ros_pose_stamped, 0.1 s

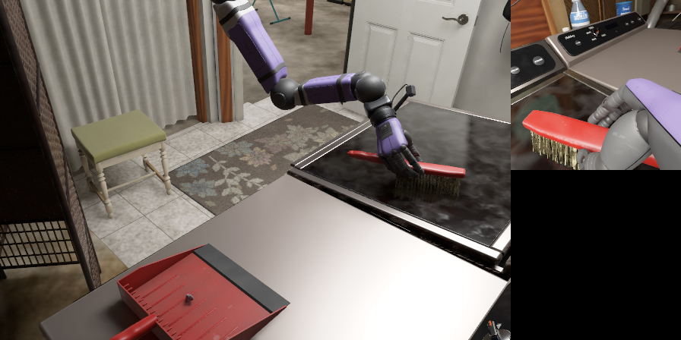R 424 539 68, 21 68 -70, 96 -28 2, 33, tips 15 21 122, 21 69 123, 4 69 123, -13 63 119, -27 67 108. Base. Camera 1339 221 669, -82 -8 -57, -9 100 0
pose: {position: {x: 0.4240, y: 0.5392, z: 0.0677}, orientation: {x: -0.736, y: -0.557, z: -0.312, w: 0.225}}
gripper: {position: 0.0327}
thumb: {thumb_x: 0.0150, thumb_y: 0.0209, thumb_z: 0.1221}
index: {index_x: 0.0210, index_y: 0.0685, index_z: 0.1231}
middle: {middle_x: 0.0041, middle_y: 0.0686, middle_z: 0.1230}
ring: {ring_x: -0.0128, ring_y: 0.0629, ring_z: 0.1194}
little: {little_x: -0.0273, little_y: 0.0666, little_z: 0.1076}
base: {forward: 0.0000, left: 0.0000, turn_left: 0.000}

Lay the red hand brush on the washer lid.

pose: {position: {x: 0.4242, y: 0.5391, z: 0.0683}, orientation: {x: -0.736, y: -0.557, z: -0.312, w: 0.225}}
gripper: {position: 0.0366}
thumb: {thumb_x: 0.0151, thumb_y: 0.0196, thumb_z: 0.1220}
index: {index_x: 0.0210, index_y: 0.0715, index_z: 0.1231}
middle: {middle_x: 0.0041, middle_y: 0.0716, middle_z: 0.1230}
ring: {ring_x: -0.0128, ring_y: 0.0659, ring_z: 0.1194}
little: {little_x: -0.0273, little_y: 0.0696, little_z: 0.1076}
